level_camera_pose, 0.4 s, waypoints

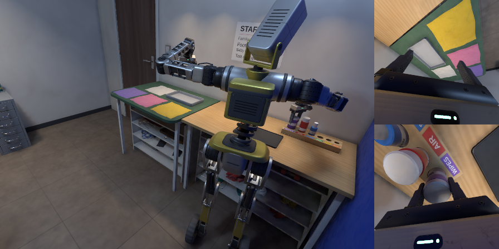R 799 554 1196, 0 100 0, -92 0 -38, 56. L 13 308 1415, -2 95 31, -100 0 -8, 110. Base. Camera 1451, 3 47 88, 100 -6 0
R700638549500600500408500462056 L503577604498595531400500492110 B500500500

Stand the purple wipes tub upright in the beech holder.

R700641549500600500408500462052
